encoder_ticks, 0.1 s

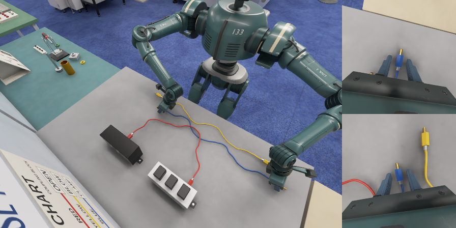R joints 93 16 -119 96 -98 87 -17, 437 -133 15, 6 -43 -90, -99 -14 0, 40. L joints 68 71 -85 91 -121 84 -64, 435 521 15, 0 43 -90, 100 1 1, 39. Torso joints 409. Base. Camera 805 258 735, -42 -37 -83, -63 78 -3
3110,2234,698,3137,935,3032,1851,40,2816,2858,1077,3085,667,2999,1321,39,409,0,0,2048

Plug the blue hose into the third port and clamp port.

3108,2236,697,3137,934,3028,1851,1,2816,2855,1077,3077,673,2997,1314,2,409,0,0,2048
